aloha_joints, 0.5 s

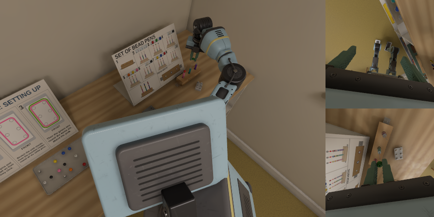R joints 103 129 -73 65 -79 96 -139, 23 -811 946, 0 0 -100, -97 23 0, 14. L joints 152 38 -78 124 125 -100 92, 340 135 1044, 0 0 -100, 0 -100 0, 110. Torso joints 309. Base. Camera 217 66 1741, -4 -55 -83, -100 -5 8
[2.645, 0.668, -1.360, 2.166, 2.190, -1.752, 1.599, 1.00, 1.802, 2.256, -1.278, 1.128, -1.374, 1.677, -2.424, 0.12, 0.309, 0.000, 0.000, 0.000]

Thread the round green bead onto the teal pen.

[2.645, 0.664, -1.361, 2.164, 2.190, -1.752, 1.601, 1.00, 1.816, 2.254, -1.304, 1.131, -1.375, 1.660, -2.424, 0.00, 0.309, 0.000, 0.000, 0.000]
